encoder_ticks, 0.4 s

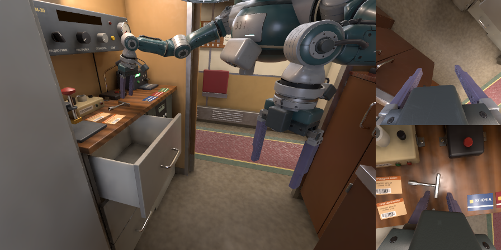R joints 54 31 -29 55 29 -92 59, 457 -367 857, 14 -22 -97, -84 -54 0, 40. L joints 44 66 -52 108 72 -90 36, 305 298 859, 0 0 -100, 0 -100 0, 80. Torso joints 548. Camera 598 451 1090, -45 -78 -44, -87 49 2
2660,2398,1716,2673,2374,1003,2714,40,2546,2798,1455,3280,2866,1024,2461,80,548

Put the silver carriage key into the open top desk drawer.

2658,2396,1721,2670,2370,1003,2712,40,2541,2797,1457,3277,2864,1025,2459,80,545
